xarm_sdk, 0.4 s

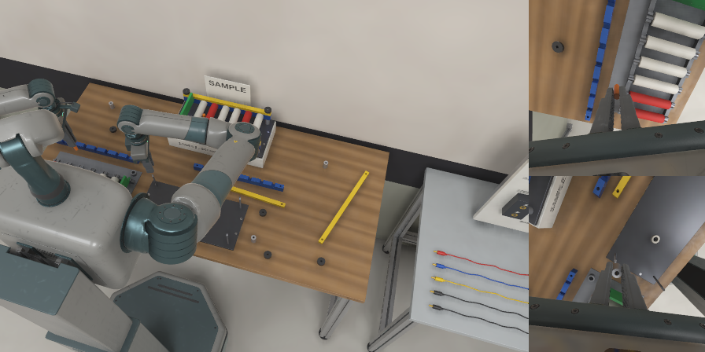R 428 66 948, 0 -1 -100, -92 -39 1, 17. L 453 387 935, 0 0 -100, -92 -39 0, 11. Base. Camera -246 -531 2235, 50 14 -86, 28 -96 1
right.set_servo_cartesian([427.9, 65.6, 948.1, 179.7, -0.2, -66.7])
right.set_gripper_position(111)
left.set_servo_cartesian([452.6, 386.9, 935.1, 179.8, -0.2, -66.8])
left.set_gripper_position(71)
base.move(0.0, 0.0, 0.0)

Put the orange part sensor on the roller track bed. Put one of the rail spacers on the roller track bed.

right.set_servo_cartesian([425.5, 76.9, 933.2, 179.8, 0.3, -66.8])
right.set_gripper_position(0)
left.set_servo_cartesian([452.6, 386.2, 935.3, 179.9, -0.1, -66.8])
left.set_gripper_position(2)
